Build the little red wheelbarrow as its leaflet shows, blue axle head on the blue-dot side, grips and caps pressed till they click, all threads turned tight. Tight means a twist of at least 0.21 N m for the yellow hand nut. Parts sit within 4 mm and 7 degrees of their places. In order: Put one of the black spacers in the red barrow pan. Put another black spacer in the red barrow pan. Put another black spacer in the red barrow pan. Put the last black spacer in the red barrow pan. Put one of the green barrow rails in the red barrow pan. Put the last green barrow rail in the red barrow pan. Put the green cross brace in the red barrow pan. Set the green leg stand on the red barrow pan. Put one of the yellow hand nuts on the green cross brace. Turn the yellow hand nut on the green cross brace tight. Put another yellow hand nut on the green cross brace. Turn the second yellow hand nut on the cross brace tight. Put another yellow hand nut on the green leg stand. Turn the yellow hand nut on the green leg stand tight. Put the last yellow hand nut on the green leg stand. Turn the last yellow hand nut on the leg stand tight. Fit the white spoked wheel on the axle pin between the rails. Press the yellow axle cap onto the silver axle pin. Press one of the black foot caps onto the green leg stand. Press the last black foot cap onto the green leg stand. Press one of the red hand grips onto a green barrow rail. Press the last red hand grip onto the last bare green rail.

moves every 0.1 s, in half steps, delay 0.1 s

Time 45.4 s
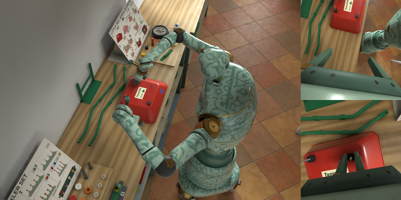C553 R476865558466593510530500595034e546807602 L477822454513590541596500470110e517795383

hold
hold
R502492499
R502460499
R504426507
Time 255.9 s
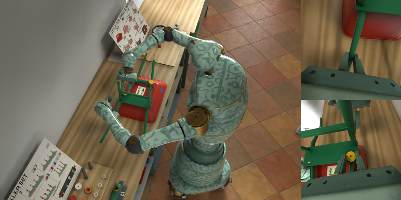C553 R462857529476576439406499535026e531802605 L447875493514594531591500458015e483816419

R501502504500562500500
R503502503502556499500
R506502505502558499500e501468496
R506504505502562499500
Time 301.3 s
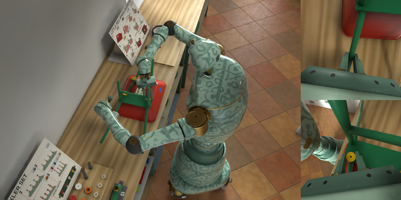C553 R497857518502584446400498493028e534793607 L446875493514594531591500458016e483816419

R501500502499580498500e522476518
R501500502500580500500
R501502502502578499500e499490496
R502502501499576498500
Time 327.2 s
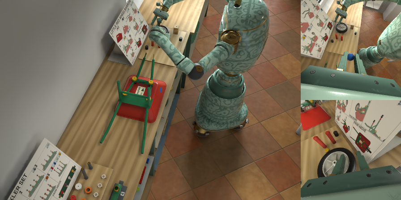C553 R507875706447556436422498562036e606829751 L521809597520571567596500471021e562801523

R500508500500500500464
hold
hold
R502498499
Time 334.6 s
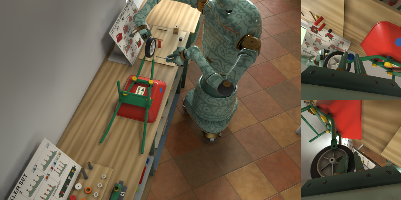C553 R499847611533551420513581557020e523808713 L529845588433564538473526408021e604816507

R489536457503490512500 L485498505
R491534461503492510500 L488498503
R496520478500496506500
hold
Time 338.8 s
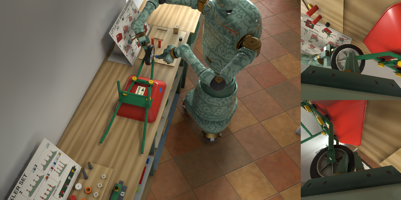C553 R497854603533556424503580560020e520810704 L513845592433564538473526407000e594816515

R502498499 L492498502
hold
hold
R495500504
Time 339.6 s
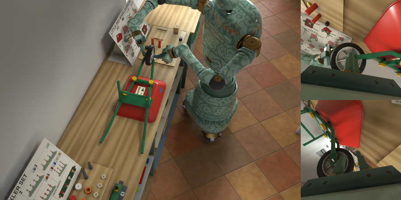C553 R490854612533556424503580560030e520810706 L512845592433564538473526407000e594816516

R545498618491480526500
R557498617481464547500
R556500604475452564500
R551500595472444573500
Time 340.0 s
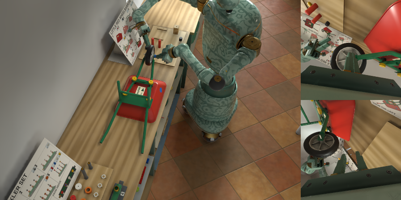C553 R500855636532557425465581547030e533808727 L512845593433564538473526407000e593816516

R549500590469440578500
R546500586469440578500
R546500586470440576500
R546504584470438576500
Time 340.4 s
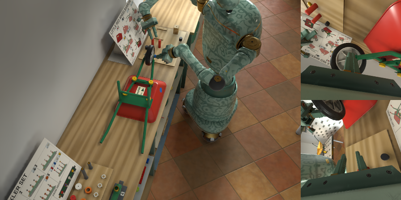C553 R510855655531560426414550505030e547805741 L512845593433564538473526407000e593816516

R546520584472438575500
R542542577475444570500
R528576552483460547500
R516600525490480524500
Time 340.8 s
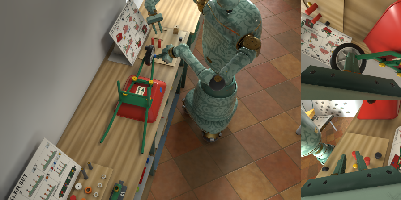C553 R518864670529562427407503464030e557803747 L513845593433564538473526407000e593816516

R505598509
R501572504501498502500
R502538501
hold
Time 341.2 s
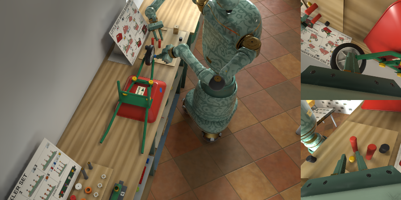C553 R518880671530562428408499461030e552806744 L512845593433564538473526407000e593816516

hold
R500500500
R500504500
R500518500
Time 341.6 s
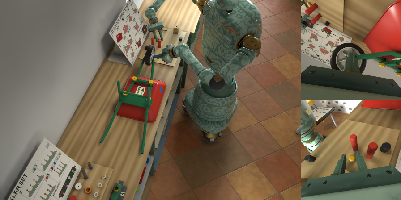C553 R518881671530562428408499461030e552806744 L512845593433564538473526407000e593816516

R502532499
R502524499
R501508502500500500470
hold
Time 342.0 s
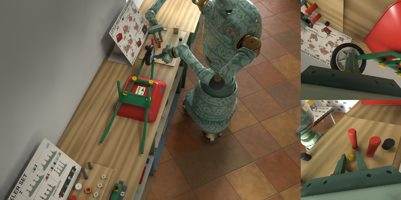C553 R518885671530562428408499461022e550808743 L512845593433564538473526407000e593816516

R502500499
hold
R502492499
R502458499
R500420500502502499500
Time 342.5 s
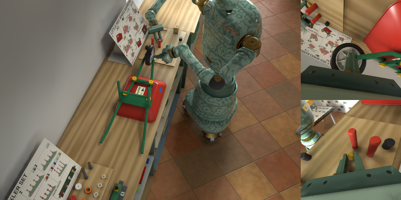C553 R518884671530562428408499461020e552807744 L512845593433564538473526407000e593816516

R502392499505504494500
R502376499505506488500
R502372499507510481500
R501374498510516476500
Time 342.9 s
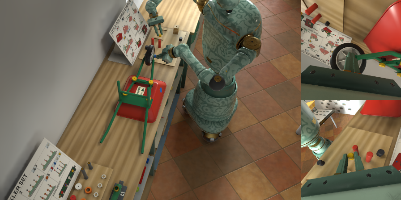C553 R518860671530563429406505465020e560800748 L512845593433564538473526407000e593816516

R495376489514522471500
R486384473518526463500
R468412443526536453500
R450446417533544442500
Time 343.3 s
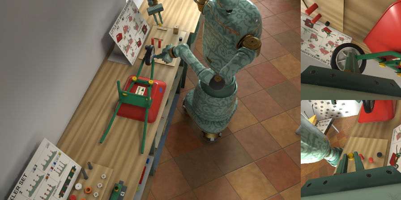C553 R516835667532564431406531485020e555800746 L512845593433564538473526407000e593816516

R441474399534548440500e392526425
R437492392537548443500
R436498390538550445500
R438502389538550445500
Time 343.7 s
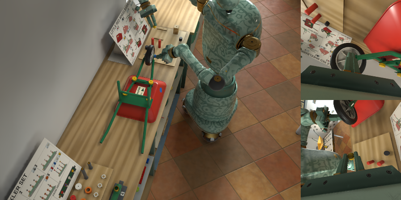C553 R504830646538566436431566528020e533805727 L512845593433564538473526407000e593816516

R436502390540552446500
R436502390543552448500
R438502389543552450500
R440504388542552450500
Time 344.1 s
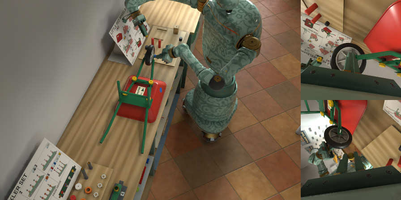C553 R490830623543568441478571566020e518804700 L512845593433564538473526407000e593816516

R454522395539548455500
R475544407535540463500
R503558441520524477500
R523558472
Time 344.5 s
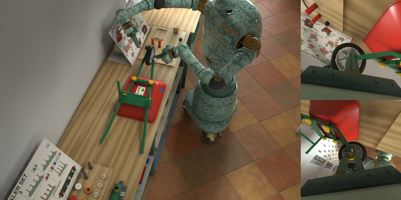C553 R482836602547569445522551583020e515804675 L512845593433564538473526407000e593816516

R519536494500504500500
R506512500
R502502499
hold
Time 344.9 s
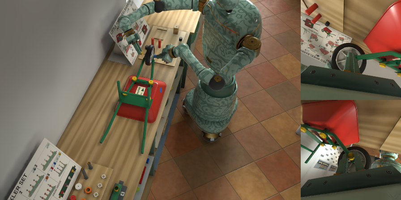C553 R485843600546569444525550583020e515808678 L512845593433564538473526407000e593816516

R504500501
R512500499500498500500
R517500495
R517500495
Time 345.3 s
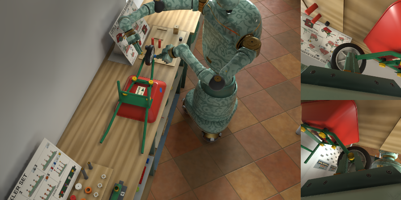C553 R486843600546569445524550583020e515808679 L512845593433564538473526407000e593816516

R516500497
hold
R506500498
hold
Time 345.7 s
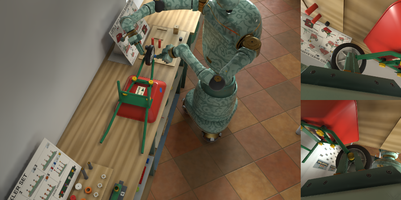C553 R489843599546569445525550583020e515809680 L512845593433564538473526407000e593816516

hold
hold
R506500498
R510500497
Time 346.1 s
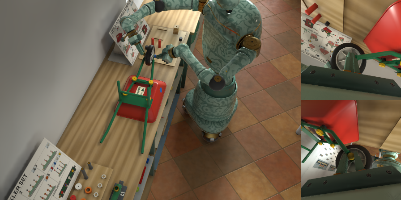C553 R489843599546569445524550583020e515809680 L512845593433564538473526407000e593816516

R513500496
R517500495 L498498501
R515500495499498498500 L494498502501498502500
R513500496 L490498503
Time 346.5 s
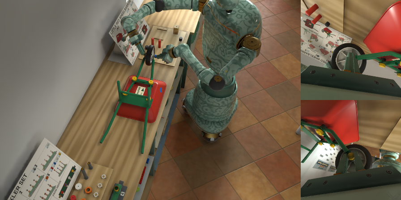C553 R490843599545570444524550583020e515809682 L513845593433564538473526407000e594816516

hold
L490498501
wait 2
R508500498
R504500499
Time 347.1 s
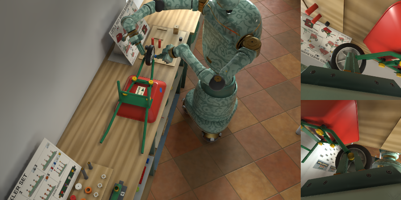C553 R490843599545570444524550583020e515809681 L513845593433564538473527407000e593816516

R500500500 L496498501
R496500501 L502498499
L508500500
L512500499
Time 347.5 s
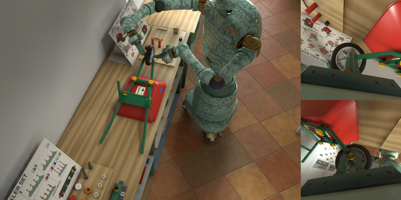C553 R489843599547569445524550583020e515809680 L512845593433564537473526407000e594816515

L508500498
L504500499
hold
hold
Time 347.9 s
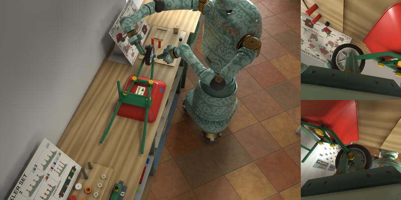C553 R489843599547569445524550583020e515809680 L514845592433564537473526407000e594816515

R500500500 L501466502
R502500499500500500510 L501432502
L502412501
L502410499
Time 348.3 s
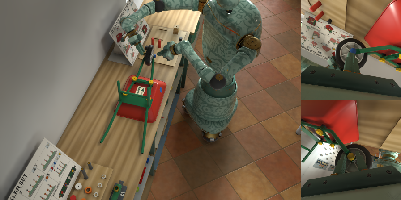C553 R489843599547569445524550583030e515809680 L514834592433564537473526407000e593809514

L502418499
R497494503 L502438501
R471480523499498504500 L502466501
R453466545498494513500
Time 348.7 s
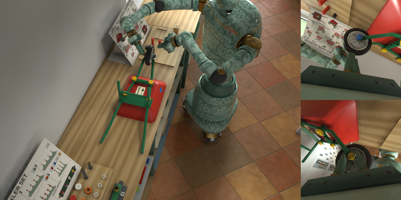C553 R487841601546569445523551583030e515807679 L514820592433564537474526407000e593800515

R472462569495482539500 L500498500
R505464582492468565500
R529464590494458579500
R538464593498450586500
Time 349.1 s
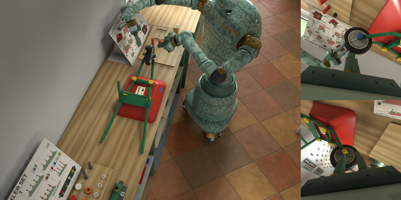C553 R485834617525583449483555582030e518801699 L514820592433564537473526407000e593800515

R542466594505444586500
R544464593512442584500
R541466588519446578500
R535468577522452567500
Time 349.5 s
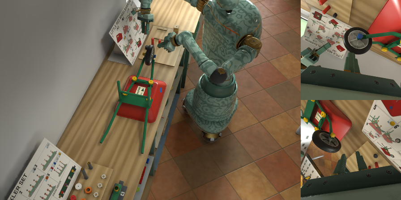C553 R494826636488591460427520566030e529796722 L514820592433564537473526407000e593800515

R525466551517466543500
R513460521510486518500
R503468503
R499484498
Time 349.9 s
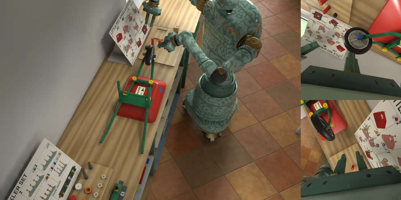C553 R497819643475590464417499555030e533793727 L514820592433564537473526407000e593800515

hold
hold
hold
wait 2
R501500502
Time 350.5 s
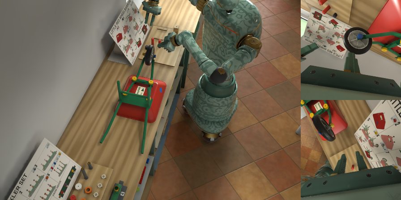C553 R497819643476590465417499555030e533793727 L514820592433564537473526407000e593800515

hold
R500500500
R500500500
hold
B501501500
B503505497
B506511491
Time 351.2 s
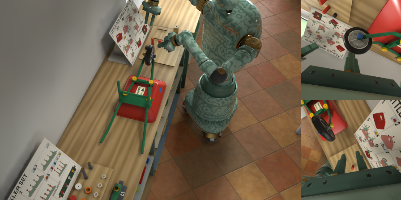C553 R497819643475590465417499555030e533793726 L514820592433564538473526407000e592800514

B510519484
L501500498 B514526479
B518532474
B520537469
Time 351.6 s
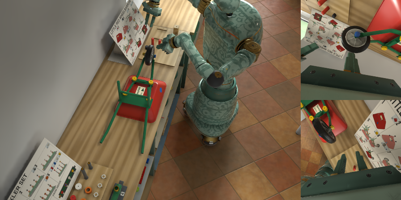C553 R497819639473590466420499560030e539793720 L511820587435564541468526409000e585800505

B523541465
B525545463
B526547462
B527548460
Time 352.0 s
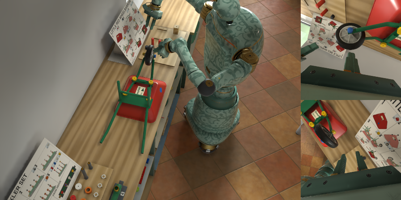C553 R498819633470590469427499569030e548793709 L506820580440564548458526413000e570800490

B527547461
B527547462
B524543465
B522540467
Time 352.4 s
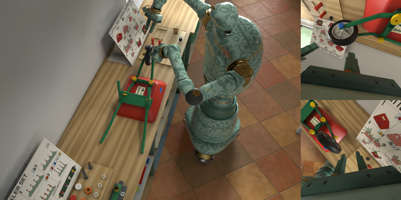C553 R497819626467590473436499576030e555793696 L499820572446564555448526419000e553800476

B520535471
B516529476
B512523482
B508516488
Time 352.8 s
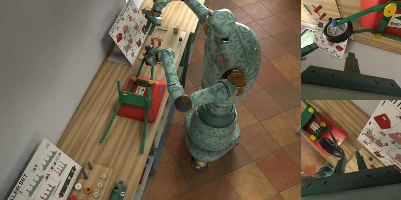C553 R496819621465590476441499581030e560793687 L494821568450564559443527423000e541800468

B504508493
B502505495
B502512491
B502523482
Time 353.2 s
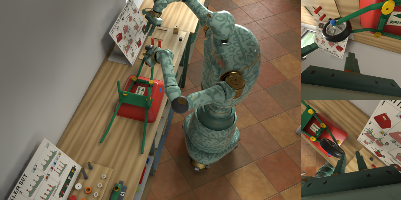C553 R497819621464590476443499582030e562793685 L494820568451564560441526424000e538800466

B503535472
B505545465
B507553458
B508559453
